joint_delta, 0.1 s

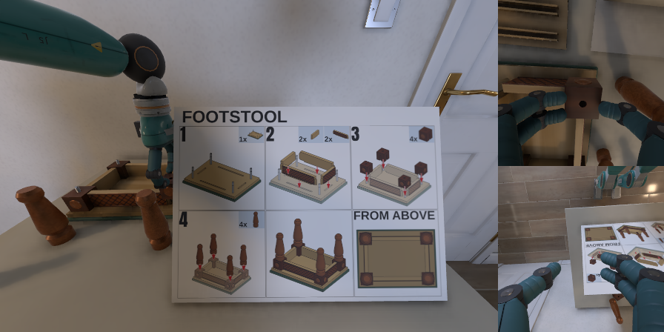R joints 88 90 -54 119 112 -101 -36, 354 -303 1112, 0 -1 -100, 0 100 -1, 51, tips 0 -35 145, 12 33 146, -12 33 146. L joints 80 47 -76 79 -94 80 -129, 531 183 857, -1 0 -100, -100 -4 1, 36, tips 0 29 131, 12 -24 131, -12 -24 131. Torso joints 483. Base. Head 0 28. Camera 199 0 1066, 88 0 -47, 0 -100 0

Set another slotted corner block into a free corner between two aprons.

R500500500500500500500499t500500500i500500500m500500500 L498499499499499498500485t500478487i500518491m500518492 B500500500
